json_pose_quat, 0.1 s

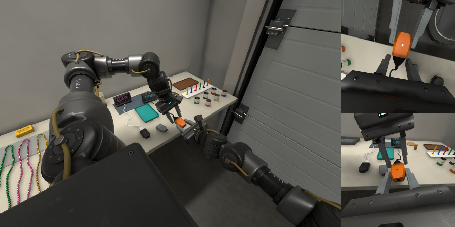R 429 410 891, 9 95 -31, 96 0 28, 39. L 429 463 893, 27 -24 -93, -96 0 -27, 42. Camera 101 67 1372, 45 60 -66, 80 -60 0
{"right": {"position": [0.429, 0.410, 0.891], "rotation": [0.326, -0.512, -0.628, -0.487], "gripper": 0.039}, "left": {"position": [0.429, 0.463, 0.893], "rotation": [0.011, -0.684, 0.706, -0.183], "gripper": 0.042}}

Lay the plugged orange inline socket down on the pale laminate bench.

{"right": {"gripper": 0.029}, "left": {"position": [0.429, 0.464, 0.893], "rotation": [0.011, -0.684, 0.706, -0.184], "gripper": 0.002}}
